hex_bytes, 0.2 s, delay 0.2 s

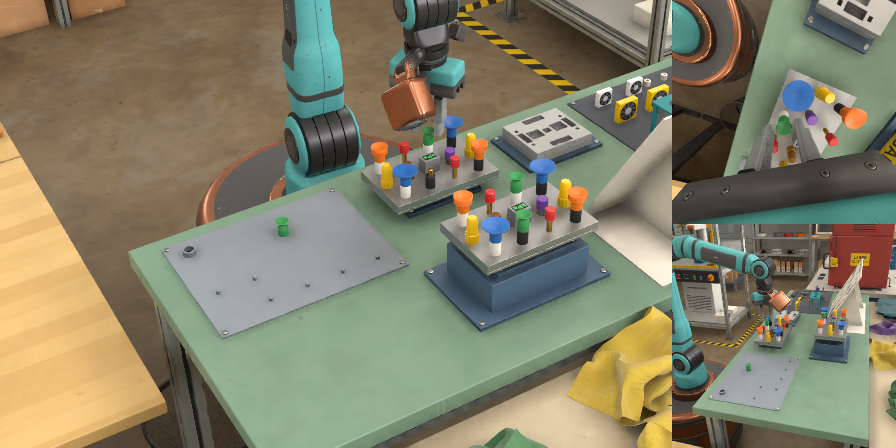R 92 975 1555, 0 100 0, 89 0 -45, 29. Camera 1068, -4 60 80, 100 6 0

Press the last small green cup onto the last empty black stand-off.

6406F6827800800800AB8
